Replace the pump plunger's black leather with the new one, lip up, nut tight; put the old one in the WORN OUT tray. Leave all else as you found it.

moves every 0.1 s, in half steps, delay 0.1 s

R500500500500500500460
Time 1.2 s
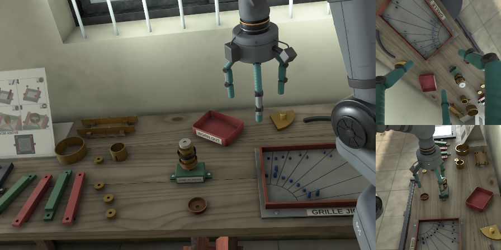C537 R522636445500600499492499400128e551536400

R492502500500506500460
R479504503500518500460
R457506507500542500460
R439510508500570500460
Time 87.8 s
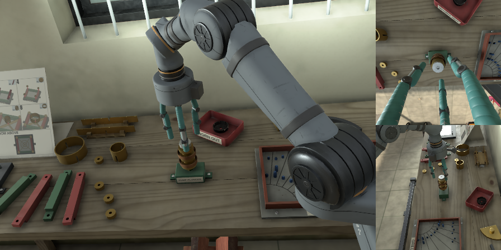C537 R473657451500600500581500558070e505563404

R533426464
R541438456
R544454454
R535472462
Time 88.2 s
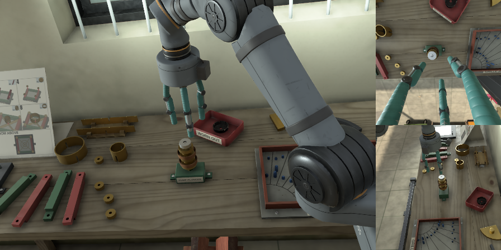C537 R480642443500600500581500558070e512551394

R522486477
R510496490
hold
hold
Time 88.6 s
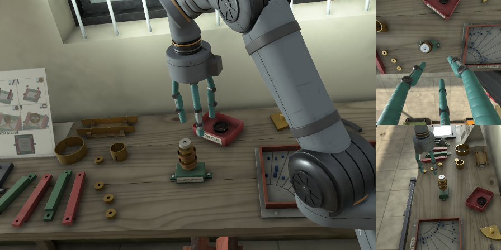C537 R484639439500600500581500558070e514548391

hold
hold
hold
hold
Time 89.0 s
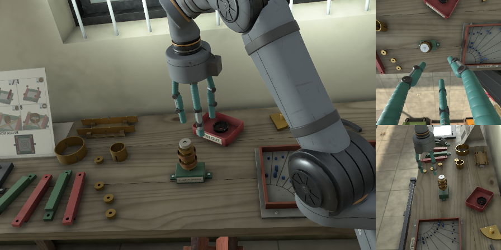C537 R484639439500600499581500558070e514548391

hold
hold
hold
hold
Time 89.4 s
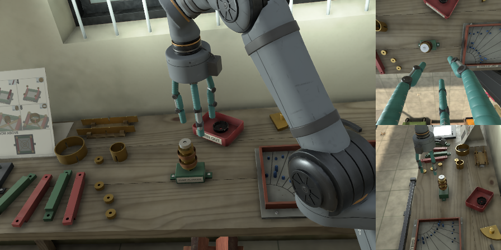C537 R484639439500600499581500558070e514548391

hold
hold
hold
hold
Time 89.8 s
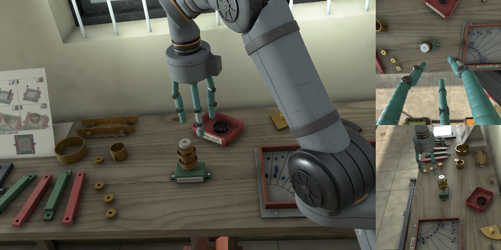C537 R484640439500600499581500558070e514548391

done
